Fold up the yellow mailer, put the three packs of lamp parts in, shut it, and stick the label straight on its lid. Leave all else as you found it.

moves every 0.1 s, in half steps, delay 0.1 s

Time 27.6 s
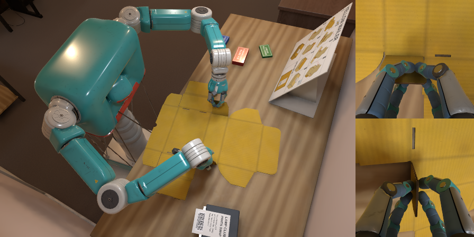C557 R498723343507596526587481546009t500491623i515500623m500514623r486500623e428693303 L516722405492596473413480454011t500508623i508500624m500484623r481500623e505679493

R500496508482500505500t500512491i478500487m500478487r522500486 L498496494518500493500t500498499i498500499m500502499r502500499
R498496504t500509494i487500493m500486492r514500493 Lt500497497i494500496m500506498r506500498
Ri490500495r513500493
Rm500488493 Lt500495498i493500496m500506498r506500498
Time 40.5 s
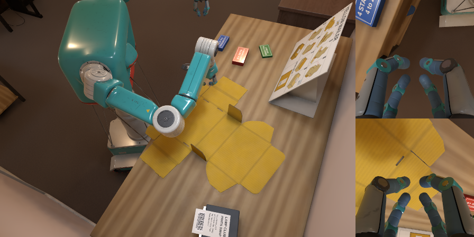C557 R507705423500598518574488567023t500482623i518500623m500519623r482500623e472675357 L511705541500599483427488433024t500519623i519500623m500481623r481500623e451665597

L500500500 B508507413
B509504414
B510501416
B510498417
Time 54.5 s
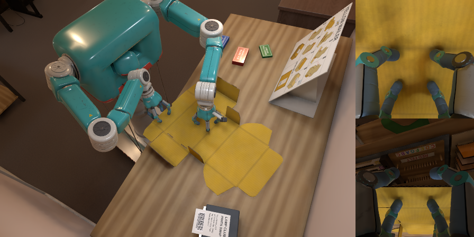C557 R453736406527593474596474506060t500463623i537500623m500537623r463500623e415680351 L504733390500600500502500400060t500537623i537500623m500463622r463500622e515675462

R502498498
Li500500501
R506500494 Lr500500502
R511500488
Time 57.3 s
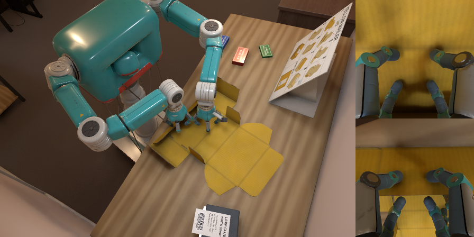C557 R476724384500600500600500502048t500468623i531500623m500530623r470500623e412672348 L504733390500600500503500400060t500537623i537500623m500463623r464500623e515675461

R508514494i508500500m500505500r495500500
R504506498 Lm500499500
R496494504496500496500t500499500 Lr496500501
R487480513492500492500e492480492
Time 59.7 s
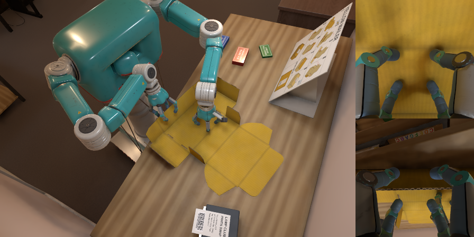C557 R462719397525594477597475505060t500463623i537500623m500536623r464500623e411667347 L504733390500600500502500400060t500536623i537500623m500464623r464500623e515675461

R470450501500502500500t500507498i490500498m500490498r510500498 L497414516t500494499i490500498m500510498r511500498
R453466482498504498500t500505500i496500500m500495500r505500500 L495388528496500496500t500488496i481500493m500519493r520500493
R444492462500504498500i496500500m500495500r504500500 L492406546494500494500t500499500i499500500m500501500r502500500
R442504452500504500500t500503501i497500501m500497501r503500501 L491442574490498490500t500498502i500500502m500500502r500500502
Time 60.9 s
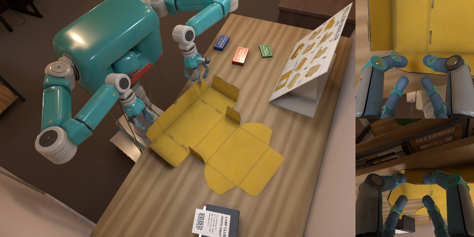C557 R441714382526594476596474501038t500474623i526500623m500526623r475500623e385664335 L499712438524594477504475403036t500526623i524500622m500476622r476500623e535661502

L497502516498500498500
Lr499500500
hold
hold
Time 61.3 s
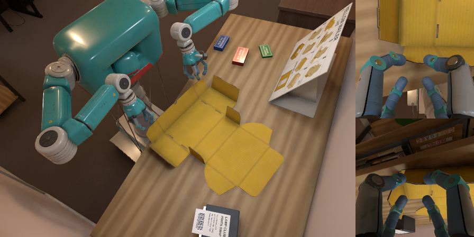C557 R441714382526594476596474501038t500474623i526500623m500526623r475500623e386664335 L498713442526593475504473404038t500526623i526500623m500475623r475500623e536662507

hold
R498496502
hold
hold
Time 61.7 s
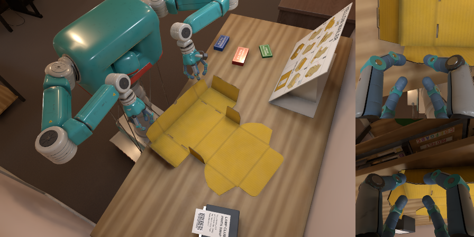C557 R441714382526594476596474501038t500474623i526500623m500526623r475500623e386664335 L498713442526593475504473404038t500526623i526500623m500475623r474500623e536662506

R500496496492488498500
R502496490488478499500t500504500i497500500m500496500r503500500 L498498500
R504506490492484500500t500505500i496500500r504500500e492496498 L494498500498500496500
R506518492496494500500m500496500r504500500 L494502500496502494500t500496500i496500500m500505500r505500500
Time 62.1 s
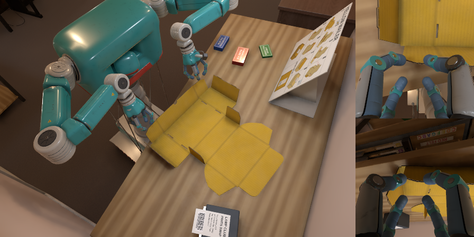C557 R441714380529592473596474511034t500476623i525500623m500524623r476500623e385663335 L498713441526593475504473404038t500526623i526500623m500475623r474500623e536662506

R508524494t500503499i497500499m500497499r503500499 L500516498498502496500t500495500i495500500
R508526494t500508497i489500496m500488496r511500496 L508530494i495500500m500506500r506500500
R508526492t500505500i496500500m500496500r504500500 L512536490t500495500i495500500m500506500r506500500e498520496
R506522494m500498501 L510534490t500495500i495500500m500506500r506500500
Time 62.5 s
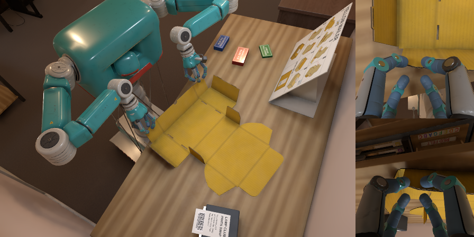C557 R443719378529592473596474513020t500483622i518500621m500517621r483500621e384666335 L499718440528592473502472404028t500521623i521500623m500480623r479500623e536665505

R504512498t500502501i500500502m500499502r500500502 L506520496t500495500i495500500m500506500r506500500
Rt500504501i498500501m500497501r503500501 L500506500t500495500i495500500m500506500r506500500
Rt500504500i496500500m500496500 Lt500495500i494500500m500506500r506500500
Rt500505500i496500500m500495500r505500500 Lt500495500i494500499m500506499r506500499
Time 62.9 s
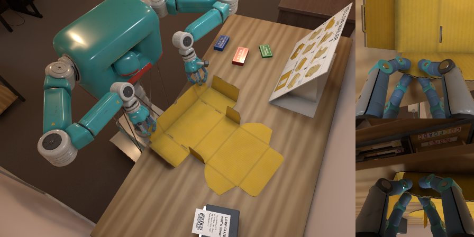C557 R444722378529592473596474513015t500487623i517500623m500515623r484500623e384668335 L500722439528592473502472404015t500515623i516500623m500486624r486500624e536667505

R498498500t500505500i496500500m500495500r505500500 Lt500495500i494500499m500506499r506500499
Rt500505500i496500500m500495500r505500500 L500496502500502498500t500495500i494500500m500506500r506500500
R500496500500496502500i496500500m500495500r505500500 L504494498504512496500t500499500m500503500r505500500
R504494498500492504500t500500499i495500500m500499499r502500499 L508492492508524494500t500495497i493500496m500508495r507500495
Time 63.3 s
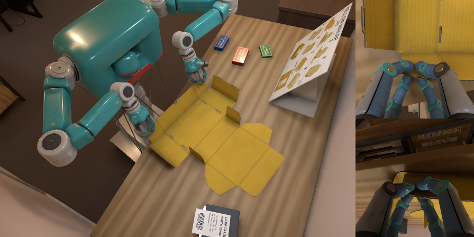C557 R444722378529592473596474513007t500491624i512500623m500511624r489500624e384668335 L500721439529592473500472404006t500511624i511500624m500491624r491500624e536667505

R508494494494478506500i495500500r500500499 L509492488510534490500t500487491i482500487m500519486r519500486
R512492492488464508500t500500499i495500500m500500499 L509492488509540488500t500480486i473500478m500528477r527500477
R514490493484456509500t500506497i494500496m500491496r508500496 L507490488509544486500t500480486i473500478m500529476r528500477
R516490495484456507500t500515492i483500488m500479488r520500488 L505490486507544486500i474500480m500528477r527500478
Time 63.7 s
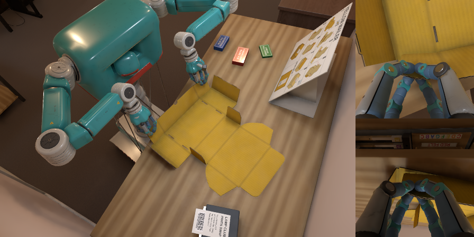C557 R446721376529592473592480533008t500490623i508500624m500511623r489500623e384666335 L502720436528592472473480406002t500508622i508500622m500493622r493500622e536665505

R510492498490472504500t500522486i474500479m500470479r528500480 L504492490504528490500
Rt500522485i473500478m500470477r527500479
L498496500500502500500
hold
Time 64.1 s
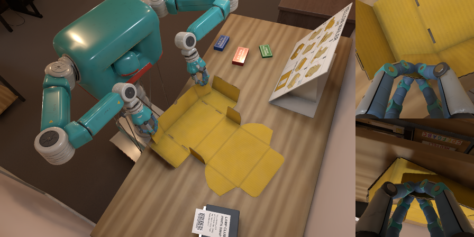C557 R448720375531591473586485549003t500492623i507500622m500508623r493500622e384664335 L503719435529591470456485411002t500508622i508500622m500493622r493500622e536663505

hold
R510496498494480502500 L502494490504520494500
R520492493488458506500 L503492480507542488500
R526490495484444507500 L503490474507556484500e498482496
R528490499482436507500 L501490472505564482500e498480500
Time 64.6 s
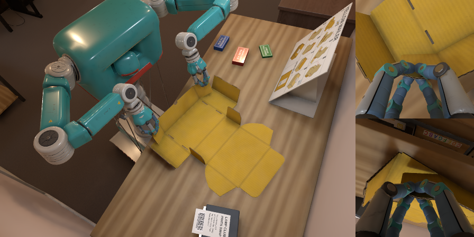C557 R450720375533591474578490562002t500492623i507500622m500508623r493500622e384663335 L504719432528591469443490418002t500508622i508500622m500493622r493500622e536662504

R530490503482430505500 L497490470505572484500
R530492507484426505500 L493490468505574484500
R530494511486424505500 L491492468505576486500
R529496515486426505500e500484500 L487494471506576490500
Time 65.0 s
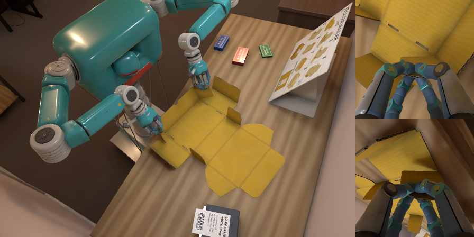C557 R456718375540590481538503593002t500493622i507500622m500508623r493500622e383660335 L504717426522590461410503457002t500509622i509500622m500493622r493500622e535658504

R527498517488426506500 L485496473506576492500
R527498521492424508500 L481498473508576492500i473500478r527500479
R523500523494424510500m500470476r528500478 L479500475510576494500
R519502525494424510500 L475500477510576496500
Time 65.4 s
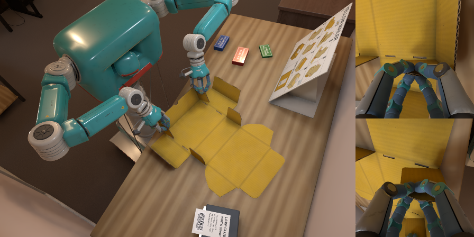C557 R462717378541591496483512598003t500493622i508500622m500509623r492500622e384656336 L501717420507591460401513511003t500510623i510500623m500493622r493500622e535656503

R517502527495426512500 L473502481512574496500
R515502527495428514500t500519486r529500476 L471502485516572495500i471500476m500527478
R509502530493428516500 L470502489518570493500
R503504530491432516500 L470504493516568493500e486496453
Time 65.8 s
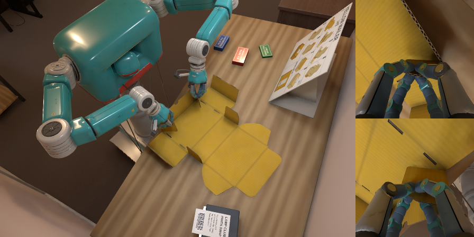C557 R465719384528595511433511573002t500493622i508500622m500509623r492500623e391656338 L495718416492595471423512563003t500509623i510500623m500493622r493500622e533656496

R499504528489438514500 L472506499516564491500
R497504528489444512500 L472504501516558489500
R497504524490452510500 L474504503512546492500
R497504520492464508500t500519488i475500480m500469474r529500476e529496515 L478506503508536494500t500479485m500527479r525500480
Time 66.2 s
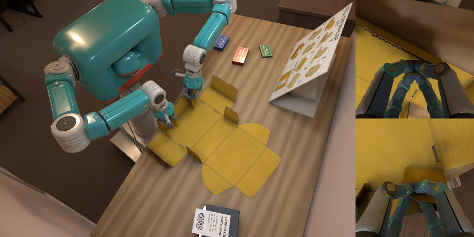C557 R465720389510599511406505535003t500493622i506500621m500509624r492500623e401656342 L490719416490599490460505592004t500510623i510500623m500493622r494500622e530655485

R499506514496478504500e514496507 L484506501504522498500m500527480r524500481
R500504508502494498500t500514492i481500487m500474480r524500483 L490504500498506502500t500483489i477500483m500521486r518500487
R500500498510528490500t500505497i494500496m500490494r509500495 L500500500486474511500t500493496i491500495m500508496r506500496
R499494486517560479500t500499500i501500500m500501500r499500500 L510494502477442519500t500501500i501500500m500499500r499500500
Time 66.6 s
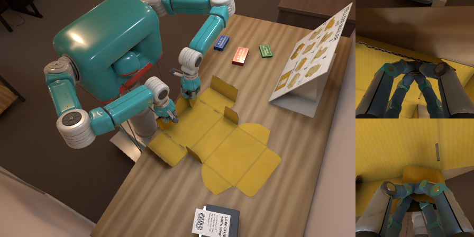C557 R464720391504600509402502522004t500493621i505500621m500510625r491500623e404655343 L489719417493600495472503596005t500511624i510500623m500492621r495500621e528654482

R497492476519578475500t500498500i502500500m500502500r498500500 L522492505473422521500t500502500i502500500m500498500r498500500
R493490466517588473500t500497500i502500500m500504500r497500500 L532490509473414517500t500503500i503500500m500497500r498500500
R487490465513590475500t500496500i503500500m500504499r497500499 L535490515475410513500t500504500i504500499m500496500r497500500
R483492467511590480500t500487501i513500501m500513498r489500499 L531490519478408511500t500509499i510500499m500490501r487500500e510492550
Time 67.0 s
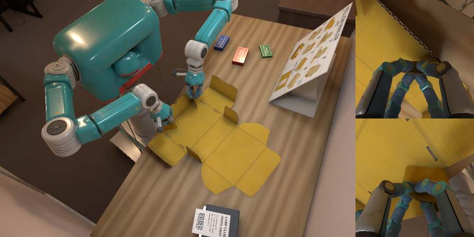C557 R464719386527596512429512569008t500491622i509500621m500513625r488500624e392656338 L494718417490596472427512567010t500513624i513500623m500490621r492500622e533656495

R479494471511590484500t500487501i513500501m500510498 L527494523482410511500i509500500m500490501r485500501
R475490475509586486500t500491501i510500501m500506499r492500500 L523490527484416511500m500492501r489500501
R467466487508562492500e478482499 L511466534490438506500t500501500m500495501r495500501
R468442497506534498500t500496500i506500500m500504500r495500500e478462503 L505444532498464504500i501500500r499500501
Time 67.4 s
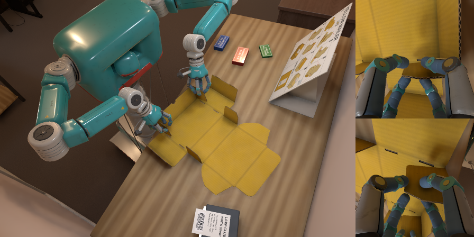C557 R460717379543590495489511599031t500478623i520500622m500522623r479500623e383657335 L500716421507590458401511505027t500522623i521500623m500481622r479500622e535655504

R510442504504514508500t500488500i513500500m500512500r487500500e520464511 L526456493510486506500
R564458505505502520500t500485500i517500500m500516500r484500500e573478521 L554484450522498507500
R596482508509496528500e605490534 L573502427530504507500
R595506512509494532500t500494500 L573500423530504507500
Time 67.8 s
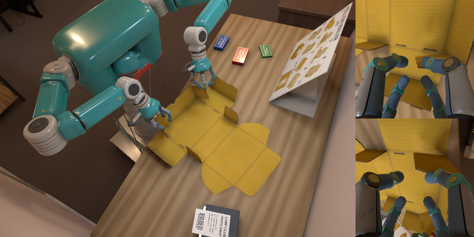C557 R463707379536593492504508600050t500467623i531500623m500531623r469500623e388650337 L506709420510593465401507490029t500521623i522500623m500479623r478500623e534651503

R567538511509494532500i503500500 L565496427528504507500
R538568504509496532500 L565500431526504507500
R518580497507496526500 L559508437524504505500
R506578498505496518500 L550514446522502503500
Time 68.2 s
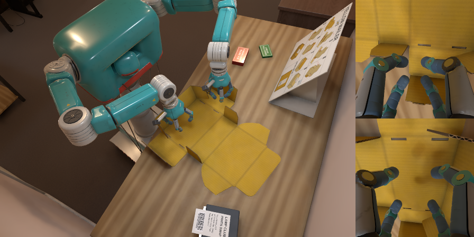C557 R478715381512599500499500600063t500462623i538500623m500538623r462500623e408655346 L521710405503599487400502495029t500521623i522500623m500479623r478500623e529653484

R498562500502498512500 L538514462518502503500
R498532500 L519506481510500502500
hold
hold
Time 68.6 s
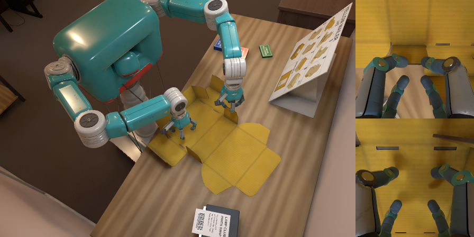C557 R478728381502600502497498600064t500462623i539500623m500539623r462500623e413663348 L529713396499600500400499497029t500521623i522500623m500479623r478500623e521657469

R498496500
hold
R498498500
R488510506 L490496504
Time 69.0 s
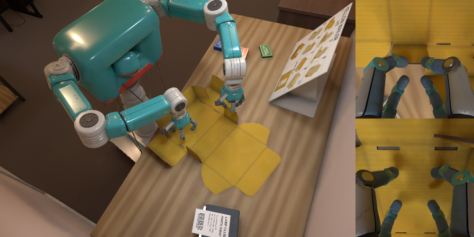C557 R479728380503600502497498600064t500462623i539500623m500539623r462500623e413663348 L529713396500600500400500497029t500521623i522500623m500479623r478500623e521657469

R479524513500502500500 L480498507500502500500t500499500i499500500m500501500r501500500
R482526511 L482510505
R492520504e500504500 L492526502t500498500i498500500m500502500r503500500
R498518500 L498536502t500495500i496500500m500504500r505500500
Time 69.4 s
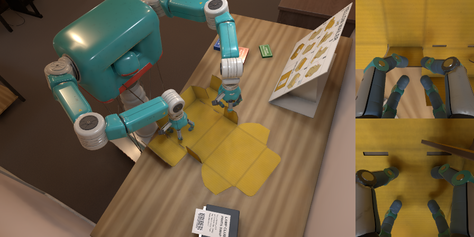C557 R476733382503600502498498600064t500462623i539500623m500539623r462500623e411665347 L527714397500600500400500498028t500521623i521500623m500479623r479500623e522657470

R500520500i500500501 L500536502t500495500i496500500m500504500r505500500
R498520500 L500524500t500495500i495500500m500504500r506500500
R498520500i500500502 Lt500495500i495500500m500505500r506500500
L500500500t500495500i495500500r506500500
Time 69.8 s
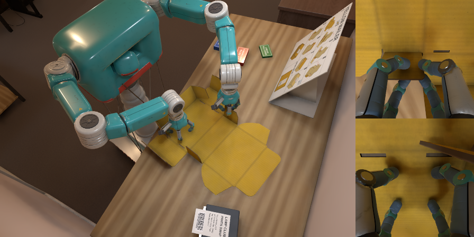C557 R476734382502600501498499600064t500462623i539500622m500539623r462500623e412665347 L526721397500600500400500498019t500516623i517500623m500483623r484500624e522661469

Ri500500503 Lt500495500i495500500m500505500r506500499
Rt500499501 Lt500495500i495500500m500505500r506500499
Lt500495500i495500500m500505500r506500500
Lt500500499i495500500m500505500r501500500
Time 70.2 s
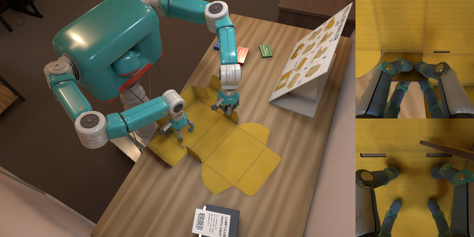C557 R476734382502600501498499600064t500462623i539500622m500539623r462500623e412665348 L526721398500600500400500498009t500510624i512500623m500488623r489500623e522661470

Rt500499501 Lt500501499i494500500m500501500r500500499
Ri501500503 Lt500495498i496500498m500505498r507500497
Lt500488495i487500492m500513492r517500491
L500500498t500483491i479500485m500522485r525500485
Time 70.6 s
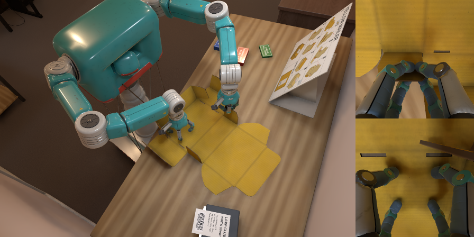C557 R476733382501600501498499600064t500462623i539500622m500539623r462500623e412665348 L526721398500600500400500498007t500510623i509500624m500490624r490500624e522661470

Ri501500503 L502500496t500482489i476500483m500524483r526500482
Li477500483
hold
Lm500522485
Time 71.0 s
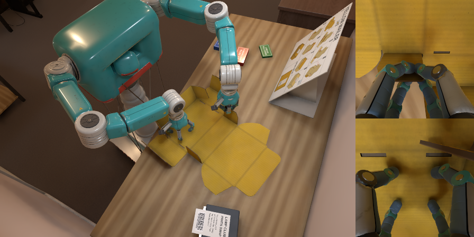C557 R476733382501600501498499600064t500462623i538500623m500539623r462500623e412665348 L526721397500600500400500498002t500507623i508500623m500492622r492500623e522661469

hold
Ri502500503 L502498500496500496500
L496496504487500487500
L490496510479500479500
